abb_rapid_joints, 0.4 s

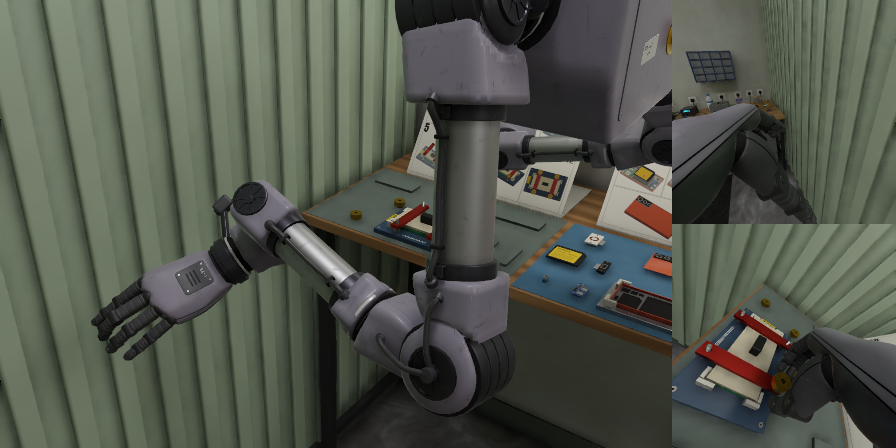R joints -22 29 98 17 -40 17, 360 -442 914, -1 -1 -100, 99 -12 -1, 35, tips 15 22 124, 23 72 126, 5 72 125, -11 40 66, -27 38 59. L joints -17 15 126 140 76 -78, 413 364 1063, 59 17 -79, -6 -96 -26, 96, tips 15 12 123, 26 -105 124, 5 -106 125, -16 -106 122, -40 -102 103. Torso joints 671. Base. Camera -290 846 1630, 54 -70 -47, -79 -61 -1
T_ROB_R: MoveAbsJ [-21.6,28.8,98.3,17.0,-40.3,16.6], vmax, fine, tool0;
T_ROB_R: g_MoveTo 34.7;
T_ROB_R: Set_thumb [15.0,22.0,124.3];
T_ROB_R: Set_index [22.7,71.7,125.5];
T_ROB_R: Set_middle [5.0,71.7,125.2];
T_ROB_R: Set_ring [-11.3,39.7,65.7];
T_ROB_R: Set_little [-27.1,37.8,59.1];
T_ROB_L: MoveAbsJ [-17.4,14.8,125.5,140.4,76.4,-78.4], vmax, fine, tool0;
T_ROB_L: g_MoveTo 96.0;
T_ROB_L: Set_thumb [15.0,12.0,123.1];
T_ROB_L: Set_index [25.9,-105.4,124.4];
T_ROB_L: Set_middle [5.0,-106.2,125.3];
T_ROB_L: Set_ring [-16.1,-106.4,121.7];
T_ROB_L: Set_little [-39.7,-102.0,103.2];
Set_torso [671.2];
Set_base [0.0,0.0,0.0];

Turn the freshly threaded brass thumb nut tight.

T_ROB_R: MoveAbsJ [-15.7,41.3,92.2,69.0,-48.7,-49.8], vmax, fine, tool0;
T_ROB_R: g_MoveTo 34.6;
T_ROB_R: Set_thumb [14.9,22.1,124.3];
T_ROB_R: Set_index [23.1,71.8,125.5];
T_ROB_R: Set_middle [5.0,71.0,125.6];
T_ROB_R: Set_ring [-11.5,39.7,65.4];
T_ROB_R: Set_little [-27.3,37.7,59.2];
T_ROB_L: MoveAbsJ [-17.3,14.8,125.5,140.3,76.4,-78.4], vmax, fine, tool0;
Set_base [0.2,0.0,0.0];
